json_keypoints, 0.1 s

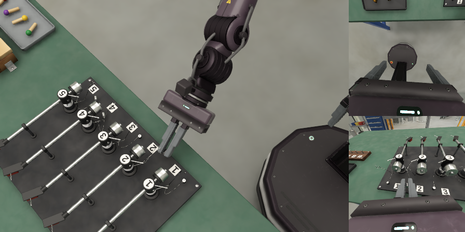R 541 -310 41, 83 27 -50, 31 -95 0, 7. L 303 -55 203, 0 0 -100, 0 -100 0, 110. Camera 688 -66 796, -25 -36 -90, -79 61 -2
{"right": {"points": [442.3, -342.7, 100.7, 537.2, -297.4, 41.3, 545.6, -323.4, 41.2]}, "left": {"points": [303.5, -55.4, 322.9, 303.2, -120.2, 202.7, 303.3, 9.8, 203.0]}}

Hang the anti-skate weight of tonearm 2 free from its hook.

{"right": {"points": [449.5, -344.8, 98.7, 544.4, -300.1, 39.1, 552.6, -325.4, 39.0]}, "left": {"points": [303.3, -55.2, 322.9, 303.2, -120.0, 202.8, 303.3, 10.0, 203.0]}}
